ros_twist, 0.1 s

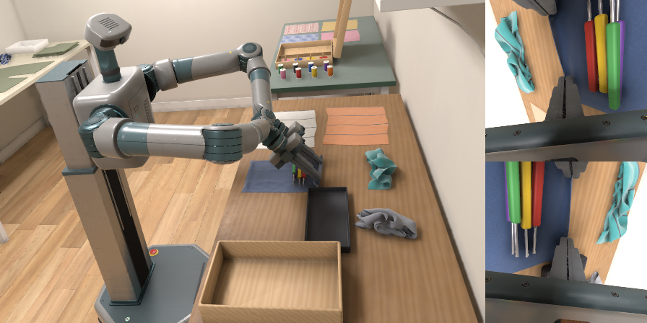R 722 -80 34, 67 -4 -74, 74 -4 67, 0. L 731 44 19, 72 -5 -69, -69 4 -72, 2. Base. Camera 711 -1421 895, -15 85 -50, 99 10 -13

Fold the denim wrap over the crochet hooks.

right_twist: {linear: {x: 0.006, y: -0.002, z: 0.020}, angular: {x: 0.03, y: 0.32, z: 0.00}}
right_gripper: {position: 0.000}
left_twist: {linear: {x: 0.000, y: 0.000, z: 0.000}, angular: {x: 0.00, y: 0.00, z: 0.00}}
left_gripper: {position: 0.000}
cmd_vel: {linear: {x: 0.000, y: 0.000}, angular: {z: 0.00}}
